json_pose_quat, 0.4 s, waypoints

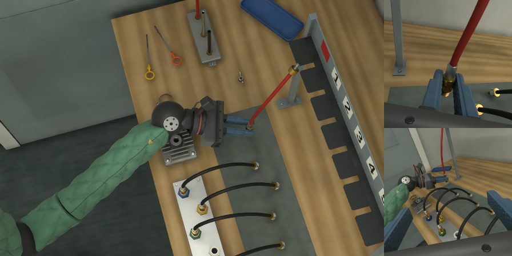R 580 2 1074, 43 87 -22, 89 -45 -3, 110. L 744 412 900, 95 -15 -27, -15 -99 0, 17. Camera 580 -157 2430, 1 36 -93, 99 -12 -3
{"right": {"position": [0.580, 0.002, 1.074], "rotation": [0.338, -0.671, -0.400, -0.524], "gripper": 0.110}, "left": {"position": [0.744, 0.412, 0.900], "rotation": [0.045, 0.793, -0.062, 0.604], "gripper": 0.017}}

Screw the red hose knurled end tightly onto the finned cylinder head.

{"right": {"position": [0.580, 0.003, 1.074]}, "left": {"position": [0.732, 0.410, 0.900], "rotation": [0.048, 0.791, -0.061, 0.607], "gripper": 0.000}}
